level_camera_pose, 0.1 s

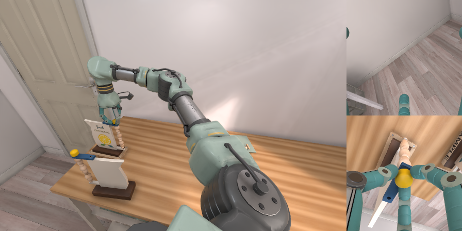R -274 362 510, 0 100 0, -27 0 -96, 20, tips 0 -18 147, 15 9 146, -16 10 147. L -566 143 -295, -83 25 50, 51 -4 86, 142, tips 0 82 147, 71 -41 147, -71 -41 147. Base. Head -56 33. Camera 1376, 0 54 84, 100 0 0
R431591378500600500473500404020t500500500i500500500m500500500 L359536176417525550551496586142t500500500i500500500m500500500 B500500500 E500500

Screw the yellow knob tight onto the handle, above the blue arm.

R432591378500600500425500434005t500504498i497498499m504497498
